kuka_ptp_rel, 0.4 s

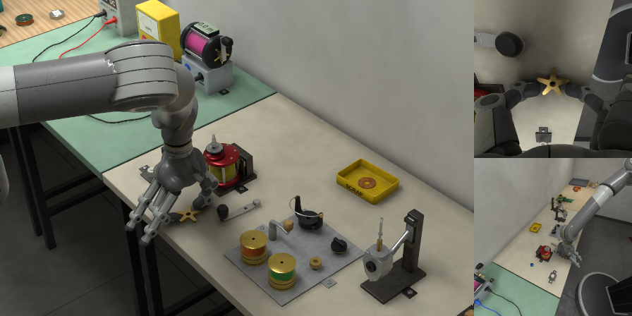R joints 63 78 50 106 107 -57 75, 519 -178 4, 0 0 -100, -93 36 0, 42, tips 0 -34 158, 30 125 157, 0 31 160, -30 125 157. Torso joints 897. Camera -539 -1030 1159, 67 45 -60, 53 -85 -4

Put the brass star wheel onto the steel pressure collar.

GRIP(11.3)
SET_thumb({thumb_x 0.0, thumb_y 15.9, thumb_z -0.1})
SET_middle({middle_x 0.0, middle_y -17.6, middle_z -0.4})
